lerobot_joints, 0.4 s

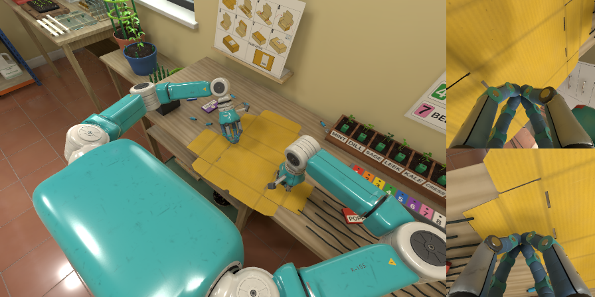R joints 89 60 -74 118 88 -84 47, 438 -182 74, 14 1 -99, 85 51 13, 2, tips 0 -8 124, 8 0 124, 0 8 124, -9 0 124. L joints 71 42 -51 87 -73 81 -12, 479 77 66, -23 -56 -79, 46 -78 42, 3, tips 0 8 124, 9 0 124, 0 -8 124, -8 0 124. Torso joints 311. Base. Camera 7 -234 733, 48 38 -79, 64 -77 3
{"right_j1.pos": 89.1, "right_j2.pos": 59.9, "right_j3.pos": -73.8, "right_j4.pos": 118.2, "right_j5.pos": 88.1, "right_j6.pos": -83.8, "right_j7.pos": 47.0, "right_grip.pos": 2, "right_thumb_x.pos": 0.0, "right_thumb_y.pos": -7.5, "right_thumb_z.pos": 123.6, "right_index_x.pos": 8.5, "right_index_y.pos": 0.0, "right_index_z.pos": 124.2, "right_middle_x.pos": 0.0, "right_middle_y.pos": 8.3, "right_middle_z.pos": 123.8, "right_ring_x.pos": -8.8, "right_ring_y.pos": 0.0, "right_ring_z.pos": 123.9, "left_j1.pos": 70.5, "left_j2.pos": 42.1, "left_j3.pos": -51.3, "left_j4.pos": 86.9, "left_j5.pos": -73.0, "left_j6.pos": 80.8, "left_j7.pos": -12.3, "left_grip.pos": 2, "left_thumb_x.pos": 0.0, "left_thumb_y.pos": 7.8, "left_thumb_z.pos": 123.8, "left_index_x.pos": 8.9, "left_index_y.pos": 0.0, "left_index_z.pos": 124.0, "left_middle_x.pos": 0.0, "left_middle_y.pos": -8.2, "left_middle_z.pos": 123.9, "left_ring_x.pos": -8.4, "left_ring_y.pos": 0.0, "left_ring_z.pos": 124.1, "t1.pos": 311.5, "forward.pos": 0.0, "left.pos": 0.0, "turn_left.pos": 0.0}

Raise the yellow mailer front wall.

{"right_j1.pos": 90.6, "right_j2.pos": 59.2, "right_j3.pos": -72.4, "right_j4.pos": 124.6, "right_j5.pos": 89.3, "right_j6.pos": -85.5, "right_j7.pos": 60.7, "right_grip.pos": 0, "right_thumb_x.pos": 0.0, "right_thumb_y.pos": -6.3, "right_thumb_z.pos": 123.0, "right_index_x.pos": 6.4, "right_index_y.pos": 0.0, "right_index_z.pos": 123.4, "right_middle_x.pos": 0.0, "right_middle_y.pos": 6.1, "right_middle_z.pos": 122.7, "right_ring_x.pos": -6.0, "right_ring_y.pos": 0.0, "right_ring_z.pos": 122.8, "left_j1.pos": 69.7, "left_j2.pos": 40.9, "left_j3.pos": -50.4, "left_j4.pos": 85.8, "left_j5.pos": -71.5, "left_j6.pos": 80.5, "left_j7.pos": -14.8, "left_grip.pos": 0, "left_thumb_x.pos": 0.0, "left_thumb_y.pos": 7.0, "left_thumb_z.pos": 123.5, "left_index_x.pos": 6.5, "left_index_y.pos": 0.0, "left_index_z.pos": 123.0, "left_middle_x.pos": 0.0, "left_middle_y.pos": -6.6, "left_middle_z.pos": 123.3, "left_ring_x.pos": -6.0, "left_ring_y.pos": 0.0, "left_ring_z.pos": 122.9, "t1.pos": 311.6, "forward.pos": 0.0, "left.pos": 0.0, "turn_left.pos": 0.0}
